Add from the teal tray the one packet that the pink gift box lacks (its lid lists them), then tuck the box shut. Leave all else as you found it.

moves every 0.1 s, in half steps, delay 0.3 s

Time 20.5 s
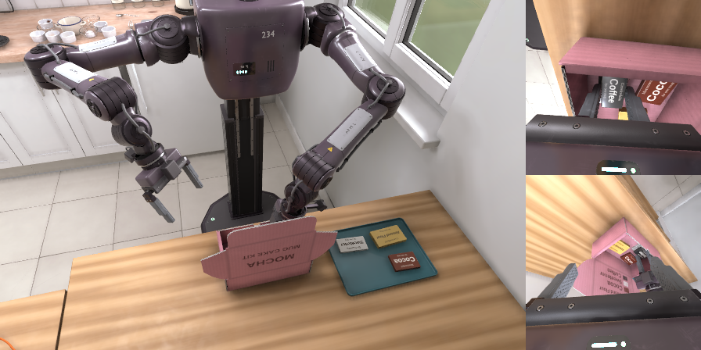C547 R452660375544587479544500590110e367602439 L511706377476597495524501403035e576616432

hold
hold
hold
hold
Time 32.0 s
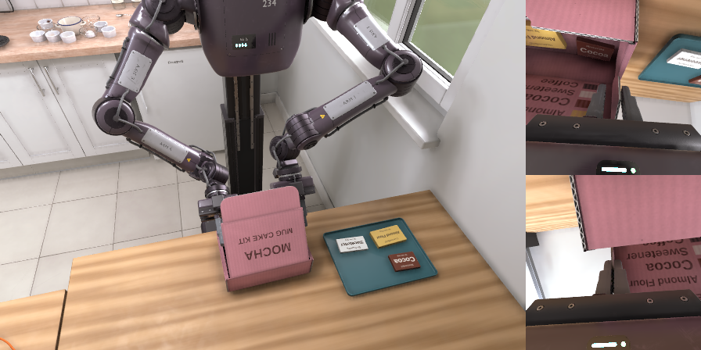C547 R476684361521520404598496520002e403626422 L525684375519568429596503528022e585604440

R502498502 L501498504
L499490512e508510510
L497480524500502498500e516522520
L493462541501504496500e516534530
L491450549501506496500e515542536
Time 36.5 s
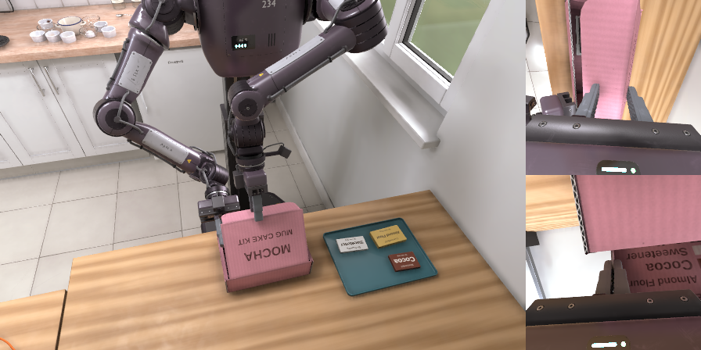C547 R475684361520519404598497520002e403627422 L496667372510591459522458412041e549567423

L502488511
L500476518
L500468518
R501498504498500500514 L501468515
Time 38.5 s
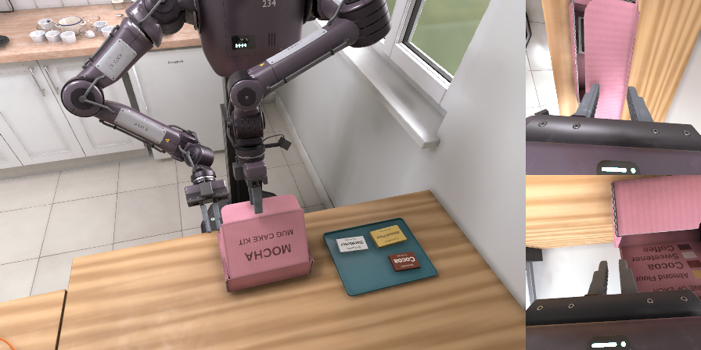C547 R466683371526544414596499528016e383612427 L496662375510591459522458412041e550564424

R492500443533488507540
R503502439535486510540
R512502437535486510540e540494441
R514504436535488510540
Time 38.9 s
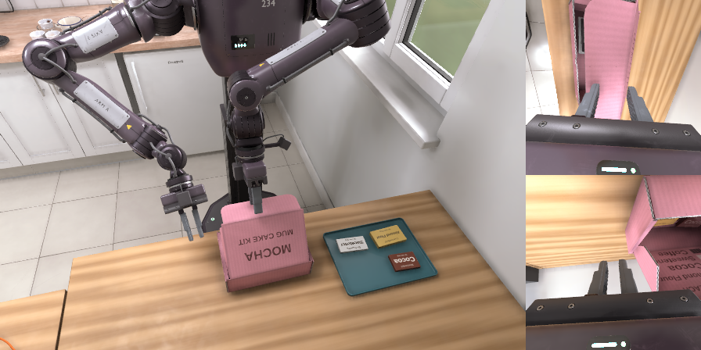C547 R457681362532564430593494537016e372595432 L496662375510591459522458412041e551564424

R522510437534488512540
R533514442534488512540
R555524455530490511540
R573536467525492510536
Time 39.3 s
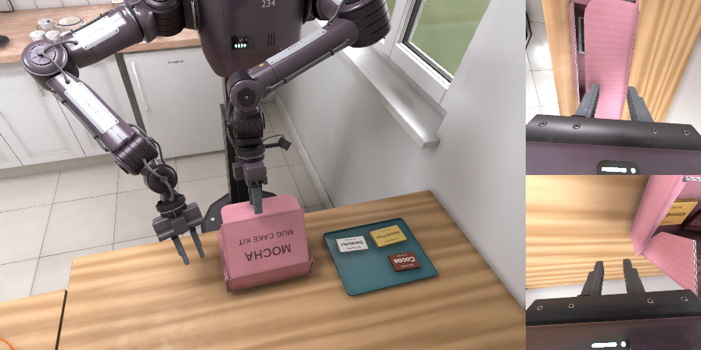C547 R459682347533581452589489543036e380593421 L496662375510591459522458412041e551564424

R581546479521494509500
R579546487517496508500
R555538502
R525524516502500502500e534508493
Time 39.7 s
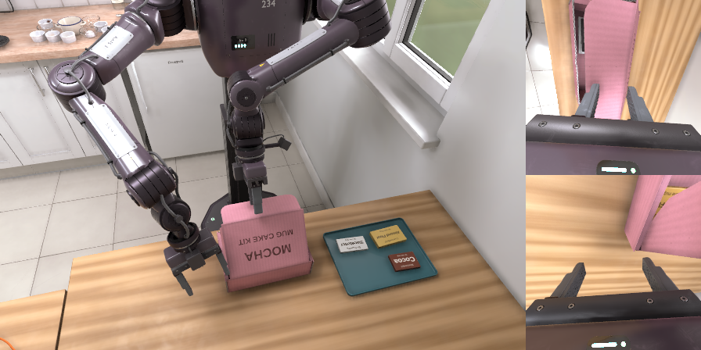C547 R470688336529592475587485548093e402597405 L496662375510591459522458412041e551564424

R504514517
R501506513
hold
hold
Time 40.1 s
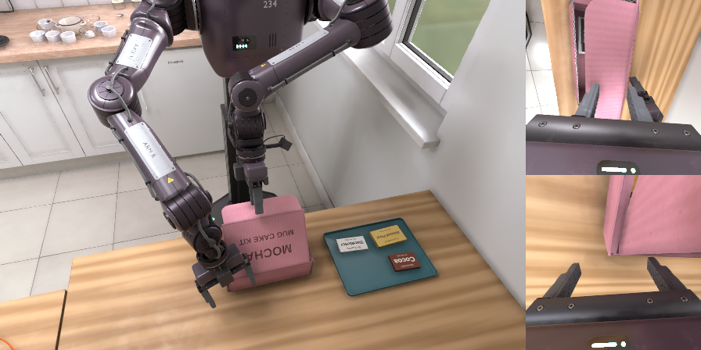C547 R482697335526595483586484548100e419600400 L496662374510591459522458412041e550564424

hold
L502506500
L502516498
L504528493
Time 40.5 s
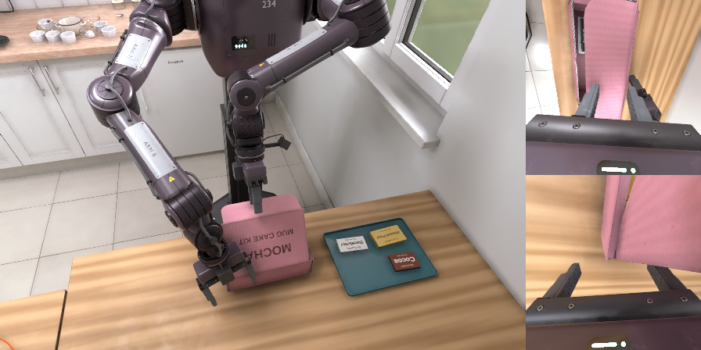C547 R483697336527595483587484548100e419601400 L496662375510591459522458412041e550564424

L505538489
L507546489498500500500e487526495
R500504508 L507560487496500499500
L507568489490500498500
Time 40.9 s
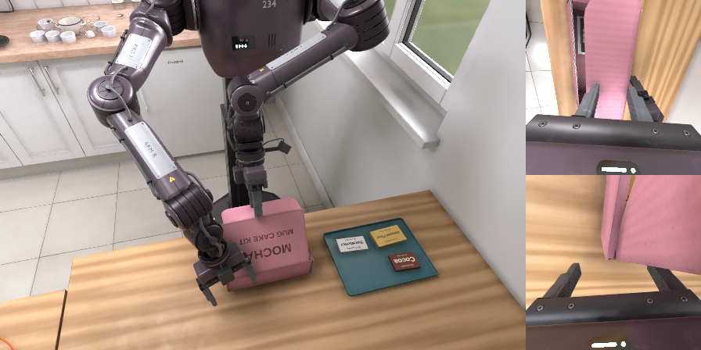C547 R483697336527595483587484548100e419601400 L496666374510591459522458412041e550567423

L506570491480500496500e489556495
L507562489475500494500e489562495
Re493502503 L507550489471498493500e488564499
L507538489469498493500e489564502
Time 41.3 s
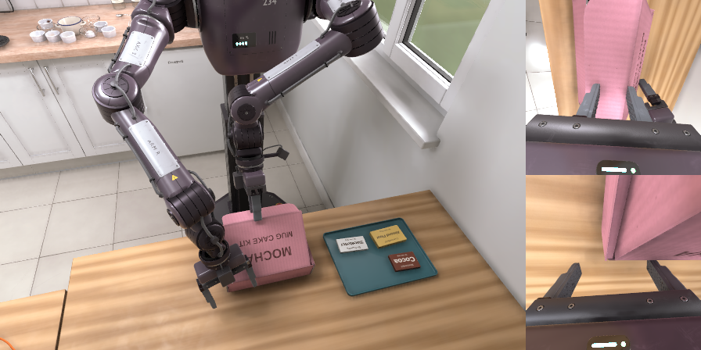C547 R483697333525594478589486544099e421601400 L495673376511589455521454414039e547571423

L507532487473498494500e488562508
L502524500481498494500e489548504
L505508497486498497500e495530505
L505504495e502516502
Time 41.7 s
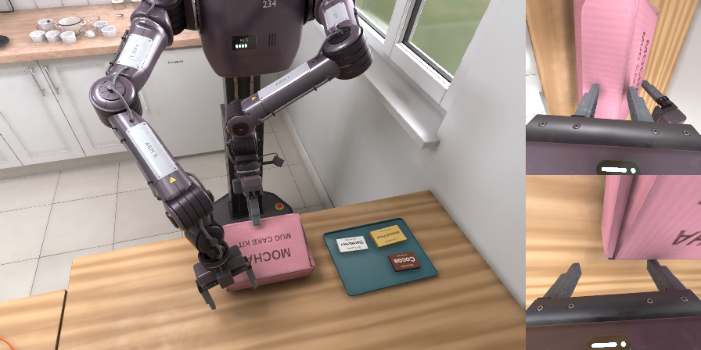C547 R483697334526594480588485544099e419601400 L495683377515577438519436425042e544583422

L507502495496500499500
hold
hold
L505494497502502500500
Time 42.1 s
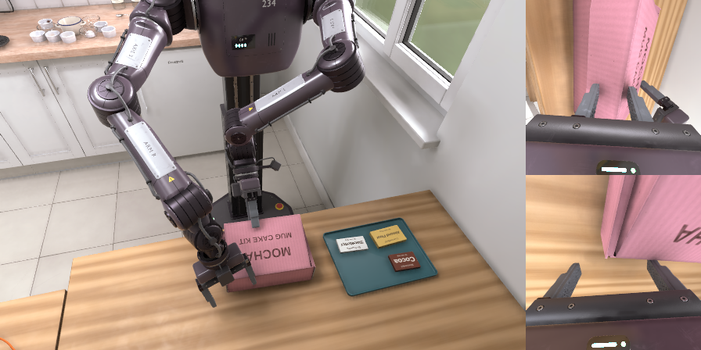C547 R482697335527595481587484546099e419601400 L494686378516571432517430431042e543591423

L502486498508508500500e530488496
L501476494516508503500e539486500
L500470492523506505500e539478499
L502472490521504505500
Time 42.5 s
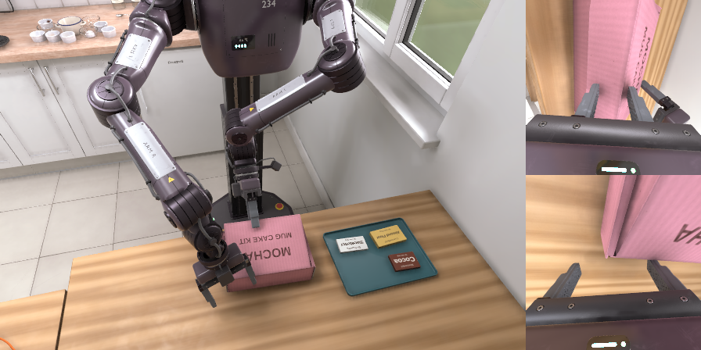C547 R482697335527595482587484546099e419601400 L494686378515572432516430430042e544590423

L502478490514502503500
L504488491506500501500
L504494493
L503496495498500500500
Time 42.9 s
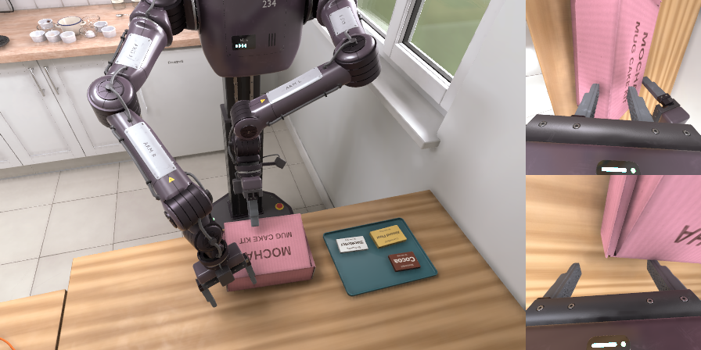C547 R483697335527595482587484547099e419601400 L494681377509582444514443419042e552586423

hold
L503496497498500500540
L501488504498500500540
L501482515496498501540
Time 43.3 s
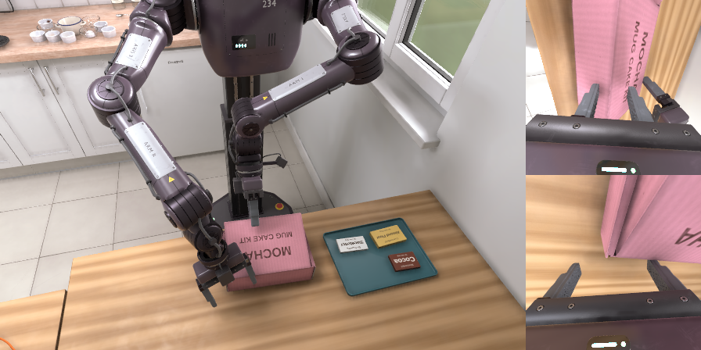C547 R482697335527595482587484547099e419601400 L494680376509584447514446417042e553585423

L496490534492500500538
L493500548488500497500
L492508543488500497500
L495510532490500498500
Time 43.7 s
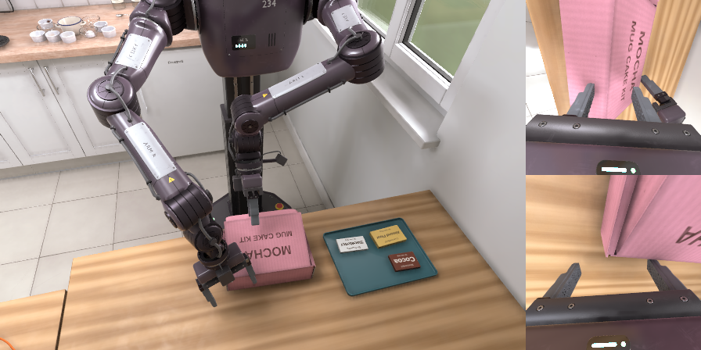C547 R483697336527595483587484547100e419601400 L494678377509584446515446417063e553584423

L498506518
hold
hold
hold
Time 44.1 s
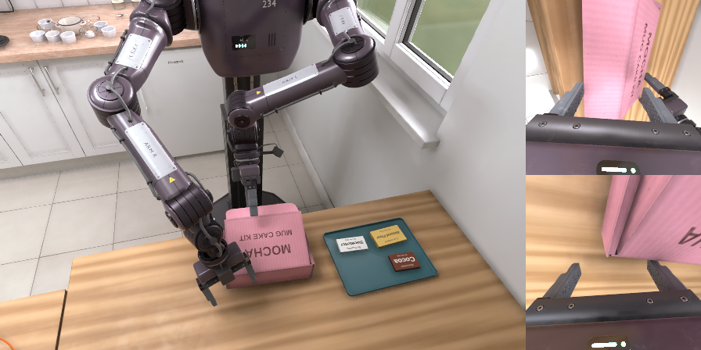C547 R482698336527595483586484548100e419601400 L492679386510579440513439422086e550587423

hold
hold
L501496504504500501500
L501494504512500503500
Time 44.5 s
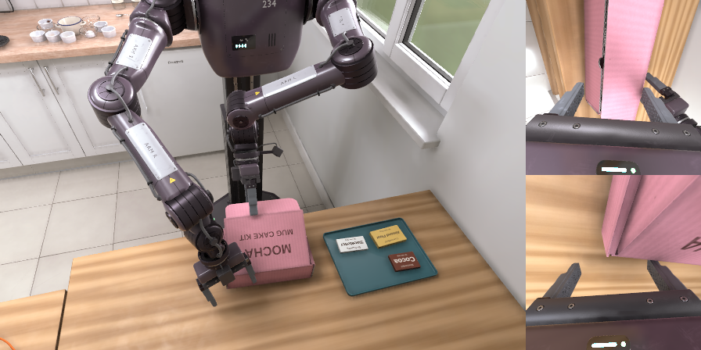C547 R482698336526595483586485548100e419601400 L493680386510579440513439422086e550588423

L503492507521500505500e518486502
L502490509530500505500e520484500
L500486508534500505500e520486500
L500484508536500506500
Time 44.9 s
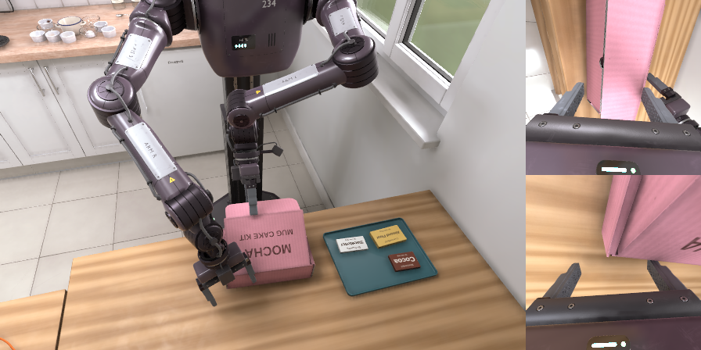C547 R482698336526595483586485548100e419601400 L492679386510582443514442420086e551587423

L500486508536500506500
L501488506533500507500e502492500
L501490506525500506500e494484499
L501492504516500503460e492486498
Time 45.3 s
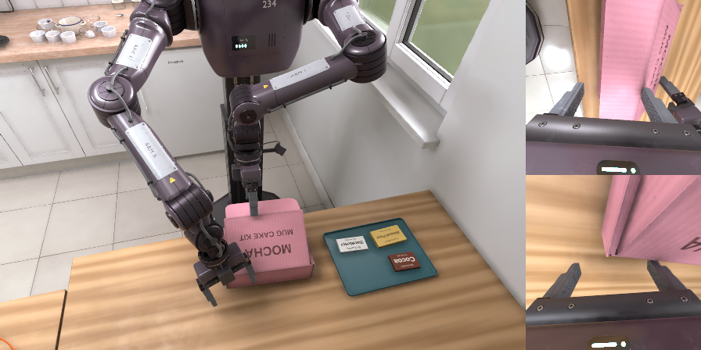C547 R482698336526595483586485548100e419601400 L492677387506592462515461409086e555584423

L502496500e494494499
L504496493e496498499
L503496484498500500500e492496498
L504496480
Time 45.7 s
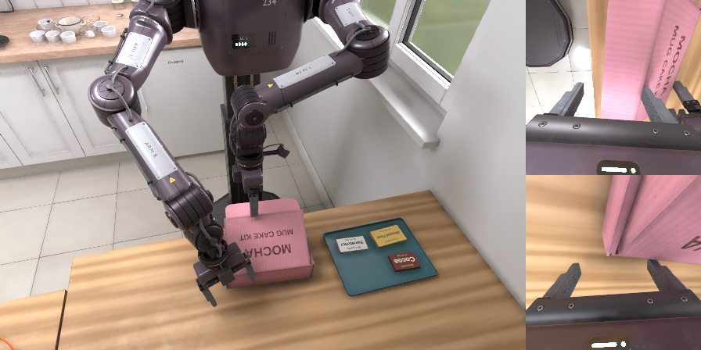C547 R482698336526595483586485548100e419600400 L492675388503599483517483403086e555581423

L505494485498500500500
L504494491
L503498497
hold
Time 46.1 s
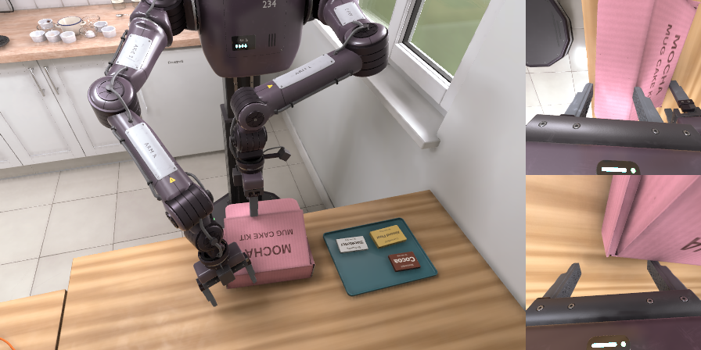C547 R482698336526595483586485548100e419601400 L493674385503599484517484403052e554580423

hold
R501498504 L501498504498500500495
hold
hold
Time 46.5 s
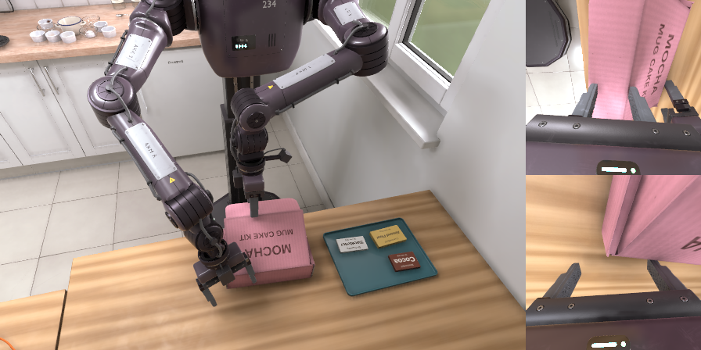C547 R482698336526595483586485548100e419601400 L493674383503599484517483403046e554580423

hold
hold
hold
hold
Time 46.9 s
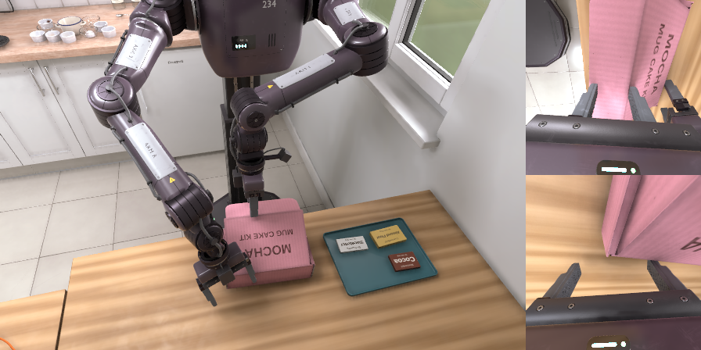C547 R482698336526595483586485548100e419601400 L493674383503598483516483403046e554580423

hold
L502500500496500501500
L502502498490500500500
L505506497482500496500
L504510493477500495500
L505512487470500495500
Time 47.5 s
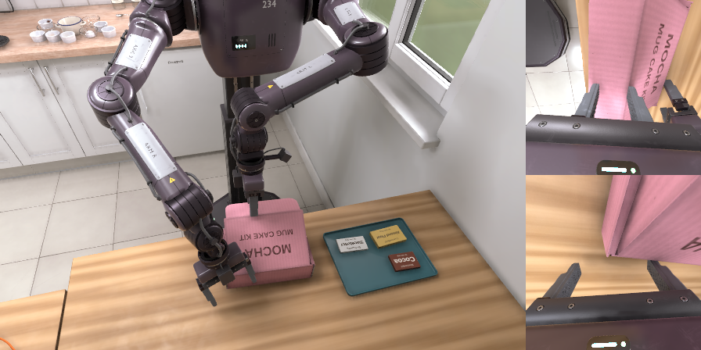C547 R482698336526595483586485548100e419601400 L493674383503598482517481403041e555580423

L506510483468500495500
L508512473470500495500
L508516465474500496500
L508516465480500498500
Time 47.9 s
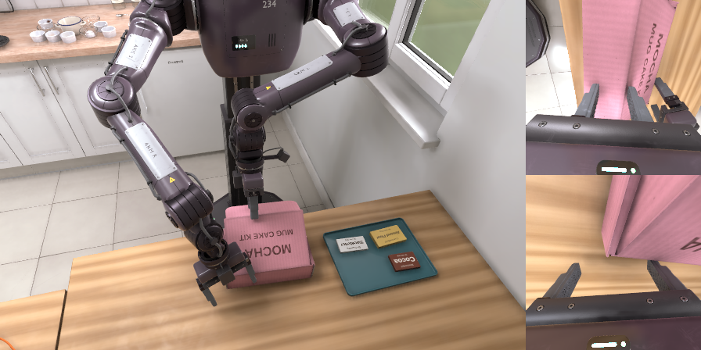C547 R482698336526595483586485548100e419601400 L494676381506594465516465408042e554580423

L508516473486500497500
L507514487488500497500
L503508497490500498500
L502504500
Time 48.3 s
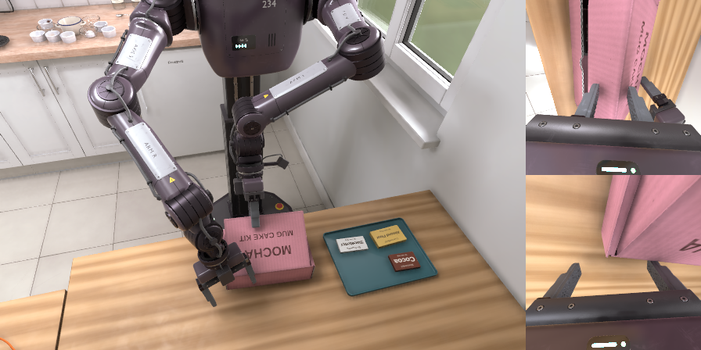C547 R482698336526595483587485547100e419601400 L495679374508585449514448416042e553582423

hold
hold
hold
L503502503496500501500
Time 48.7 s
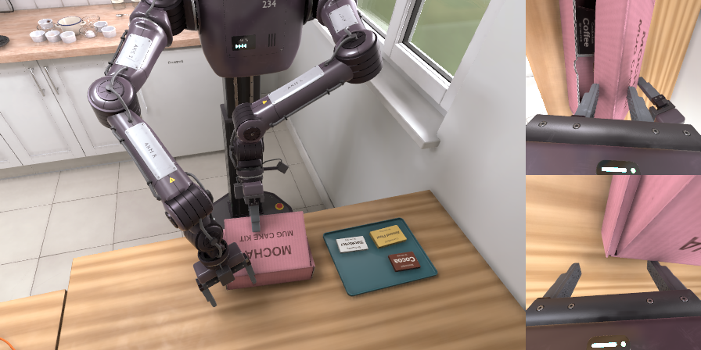C547 R482698336526595482587485547100e419601400 L495681373509582444513443419042e551584423

L503506505490500500500
L502514509484498497500e480512500
L499522514482498496503
L498522520492500498500
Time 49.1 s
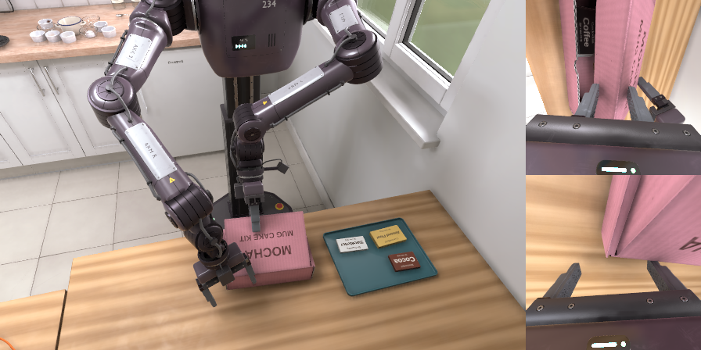C547 R482698336526595482587485547100e419601400 L495682373509581442513441420042e552584423

L497520524506500501500
L499516524520500504500
L499510522530500505500
L500508516532500505500
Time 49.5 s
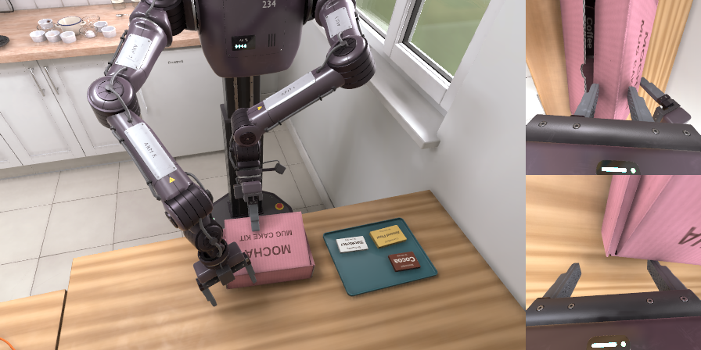C547 R482698336526595483586484548100e419601400 L494686376511576436512435425043e548587423

L498512516534500505500
L499516514534500505500
L499520514531500507500e496510501
L500522510525500506500e496508501
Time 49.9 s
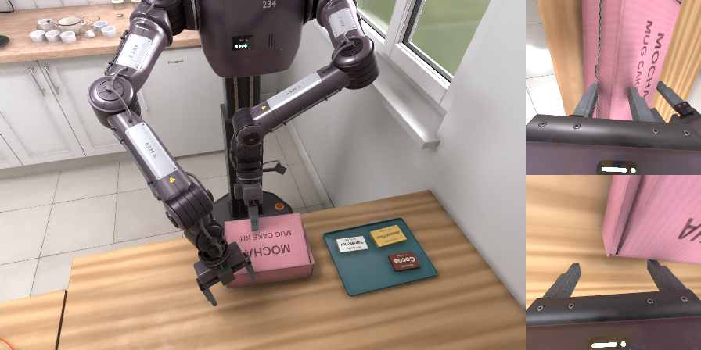C547 R483698336526595483586485548100e419601400 L494689379508586450514450415045e551588423

L501520506520500504500
L501520504514500503500
L501522504
L501522504506500499500
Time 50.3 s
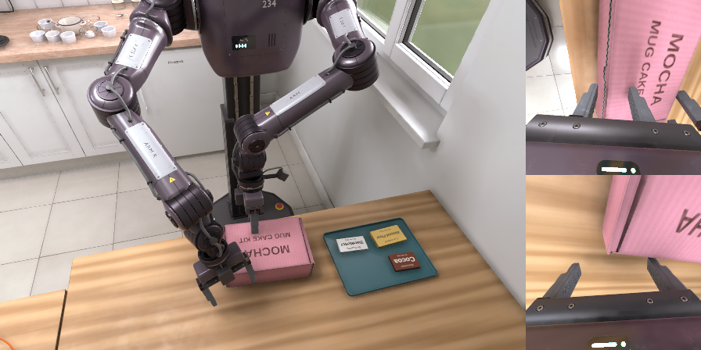C547 R482698336526595483586485548100e419601400 L494692381504596473516472405045e552589423

hold
hold
hold
R498486500 L501518504504500501500
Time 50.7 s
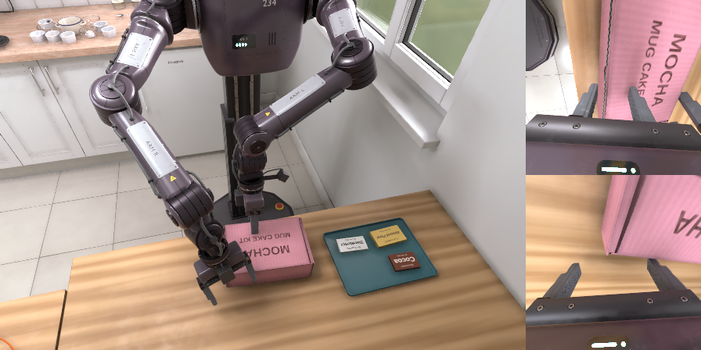C547 R483698337526595483586485548100e419601400 L494692381504597475516475404045e551589423

R492474500 L501512504502500500500
R473464512504508501500 L499500504496500499500
R454460533510516500500 L495488503488500499500
R436474555514522501500 L483482502482500498500
R428492574516528502500 L475482503478500497500
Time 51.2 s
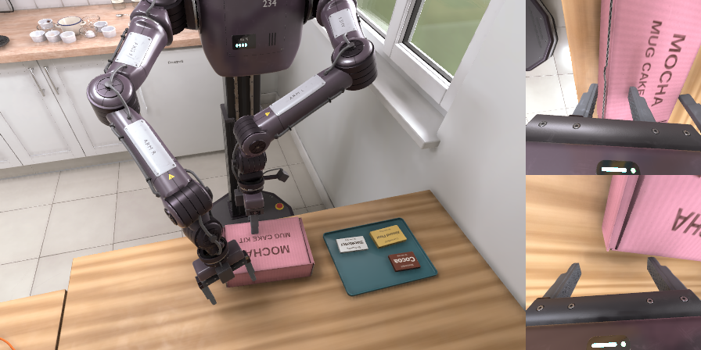C547 R482695336526595483586485548100e418600400 L494692381504597474516474405045e551589423

R432506583516528503500e438496531 L472488504476500497500
R446510578514522503500e448496529 L477492501479500495500
R472512559508512502500e469500520 L485494501484500497500
R492512537 L492496500490500500500
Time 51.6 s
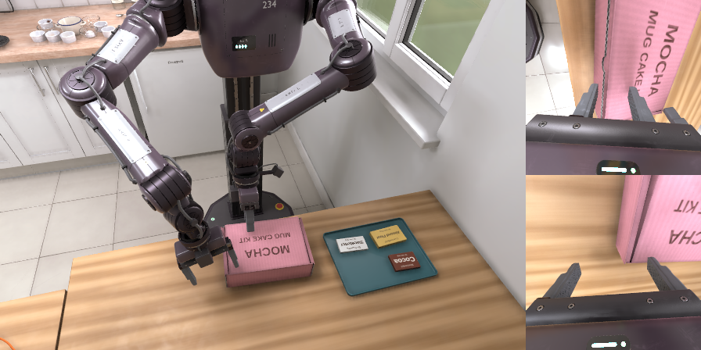C547 R468690347523597488593482531100e402598405 L490690381506593463516462409045e549589423

R502508519
L502500502498500500500
hold
R499498504
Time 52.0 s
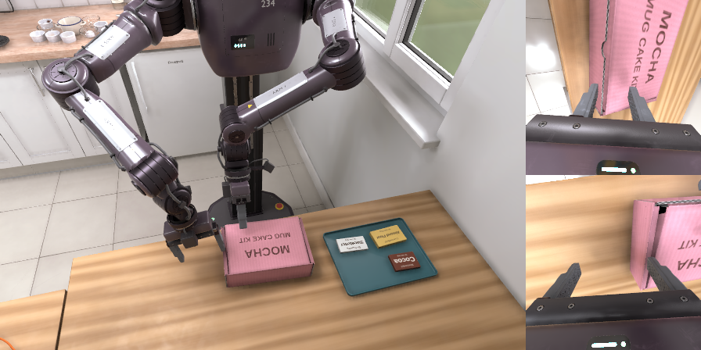C547 R460693360521597491596481520100e394597410 L486689381508587451515451414045e544589423

hold
R498502502 L502498502
R498506502
R500510502
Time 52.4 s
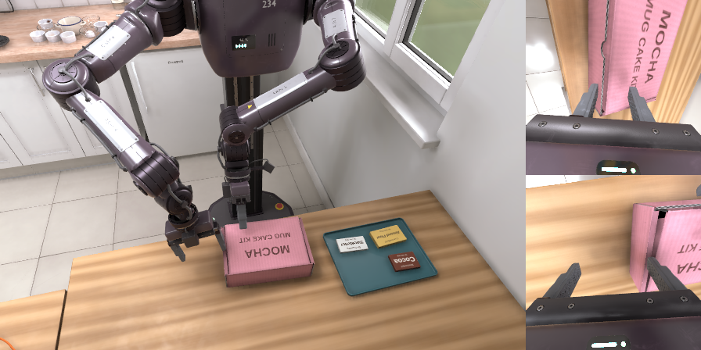C547 R461693360521597492596481520100e393597410 L486689381508587451515450415045e544589423

R500512502
R500512502
R500512502500500500500
L503500497
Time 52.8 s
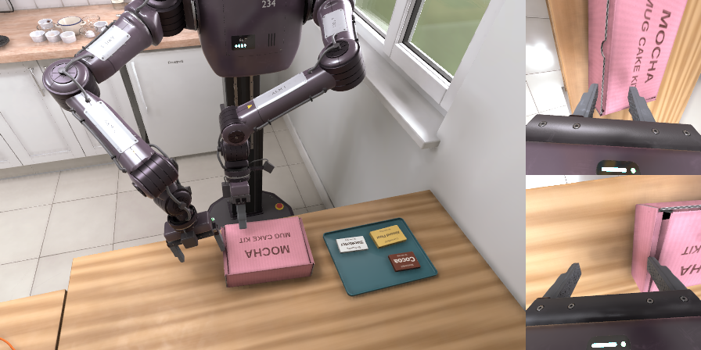C547 R460695360521598492596481520100e393598411 L486689381508587451515450415045e544589423

L503500488
L505500485
L505500489
L503496495
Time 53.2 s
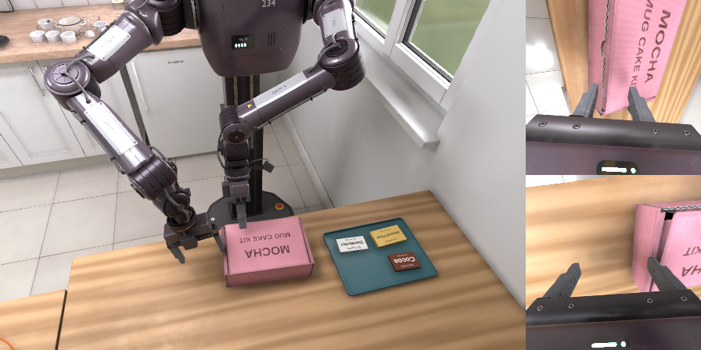C547 R460696360523597492596479520100e393598411 L486689381508587451515450415045e544589423

L500490498502500500500
L500484498
L502478498502500500500
L502476498504500501500
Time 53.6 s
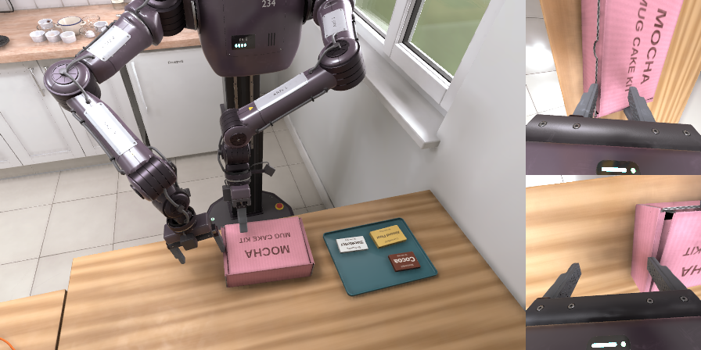C547 R460696360523597492596479520100e393598411 L486689378508587451515450415045e544589423

L502478498506500501500e500482498
L502484498
L502490498502500500500
L502494500502500500500
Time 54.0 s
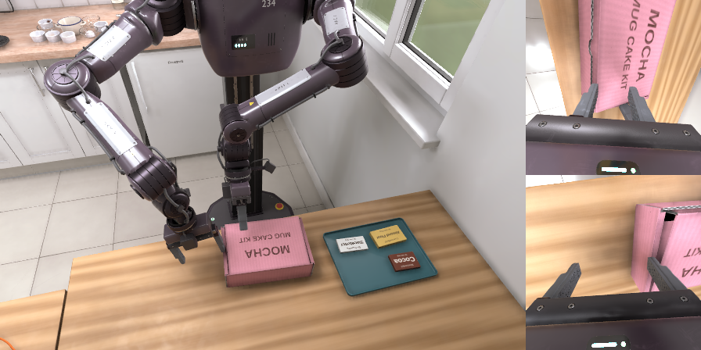C547 R460696360523597492596479520100e393599411 L486684377508588453515452413045e545587423

hold
hold
hold
L500504510504500501500
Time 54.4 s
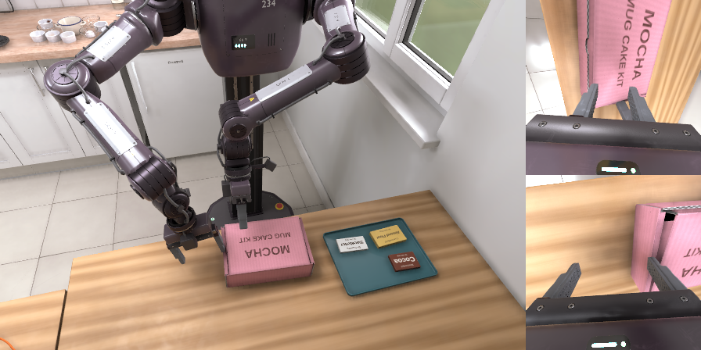C547 R460696360523597492596479520100e393599411 L486682377507589455515454412045e545585422

R499510504 L498512518508500502500
R499514504 L500524520512500503500
R499516504 L500532516514500503500
R499516504 L500530510512500503500
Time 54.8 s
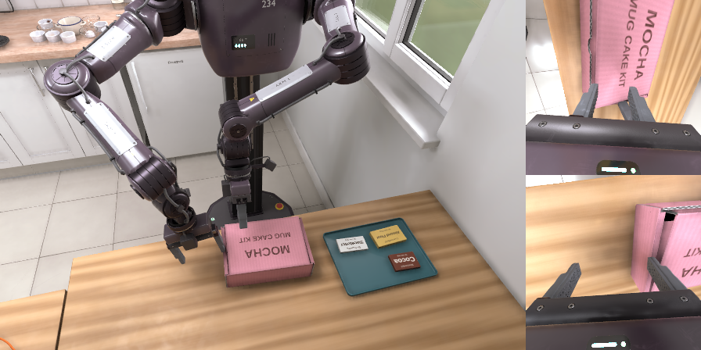C547 R460696360523597492596479520100e393599411 L486683378507590457515456411045e545585422

R499516504 L501522504508500502500
L502512498504500501500
R499516504 L503504497
L502498492
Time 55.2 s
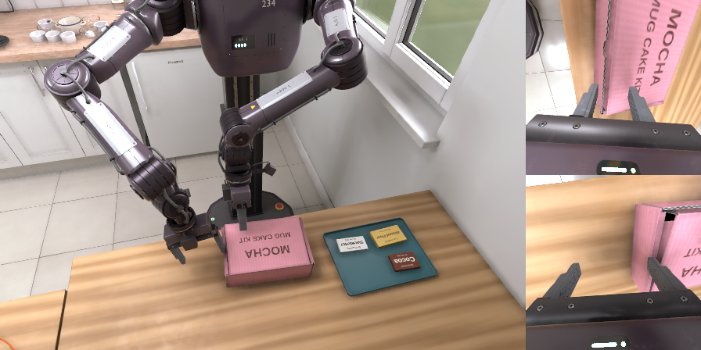C547 R460696360524597492595478520100e393599411 L486689381505594465516465408045e545589423

L503496486
L505496485
L505498485
L505498489
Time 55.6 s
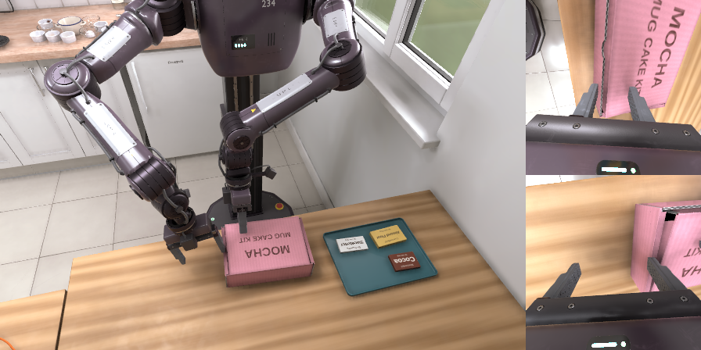C547 R460696360524597492595478520100e393599411 L486690379505594466516466407045e545590423

L504498491
L504496493
L502494492
L501488494
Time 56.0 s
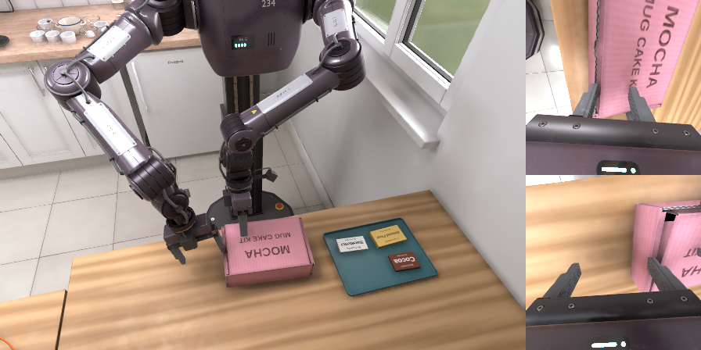C547 R460696360524597492595478520100e393599411 L486690377505594467516467407046e544590423

L501482494
L501480494
L501478494
L504478493
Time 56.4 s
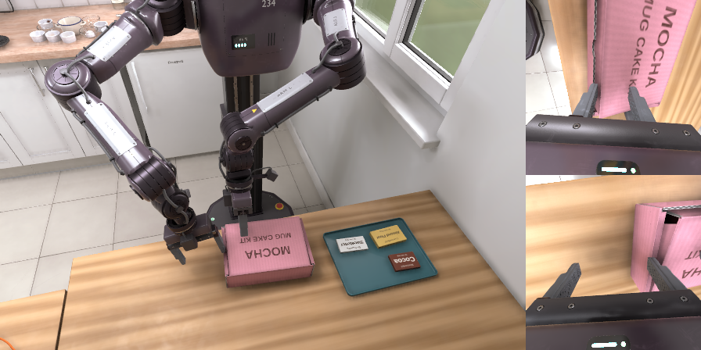C547 R460696360524597492595478520100e393599411 L487688376505594467516467407045e545589423

L504478493
L504480493
L504482493
L503486495
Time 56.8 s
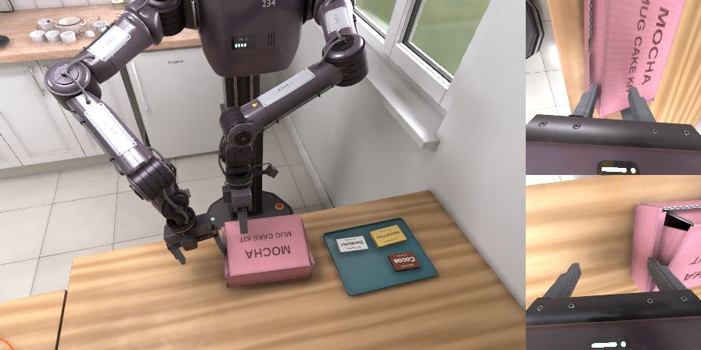C547 R460696360524597492595478520100e393599411 L487684376505594467515466407045e545587423

L503490497
Le496490499
hold
hold
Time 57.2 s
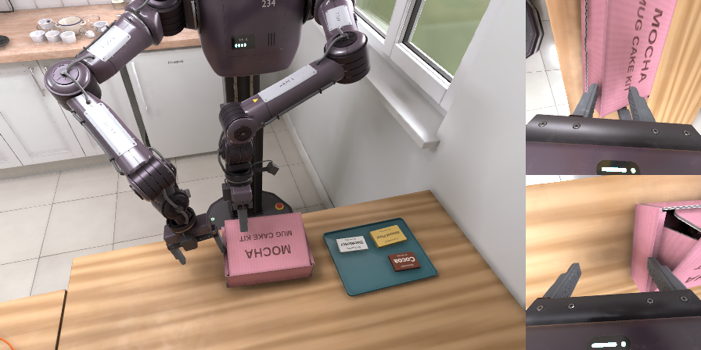C547 R460696360524597492595478520100e393599411 L487681375505594467516466407045e546585422

L503496497500500500500
L503490495502500500500
L504482491506498501500
L505478487508498502500
